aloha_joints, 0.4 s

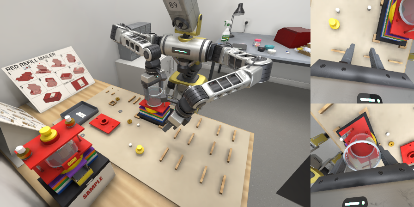R joints 114 12 -103 89 -67 83 -2, 423 2 978, 0 0 -100, 97 -26 0, 84. L joints 101 38 -105 75 -56 69 -60, 538 143 932, 0 -47 -88, -100 -1 0, 42. Torso joints 346. Base. Camera 930 336 1398, -66 -43 -62, -52 85 -3
[1.763, 0.664, -1.834, 1.312, -0.970, 1.206, -1.042, 0.38, 1.982, 0.215, -1.797, 1.560, -1.162, 1.453, -0.037, 0.76, 0.346, 0.000, 0.000, 0.000]

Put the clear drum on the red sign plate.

[1.763, 0.663, -1.834, 1.312, -0.970, 1.206, -1.042, 0.38, 1.973, 0.216, -1.803, 1.568, -1.171, 1.442, -0.031, 0.73, 0.346, 0.000, 0.000, 0.000]
